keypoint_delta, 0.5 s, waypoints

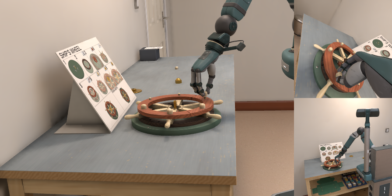R 171 332 1313, 0 100 0, -88 0 -48, 10, tips 15 32 124, 24 58 126, 6 56 126. Base. Camera 417, -2 25 97, 100 7 0

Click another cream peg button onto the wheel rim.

R500508501492500494508500504t502509497i499493498m500497499
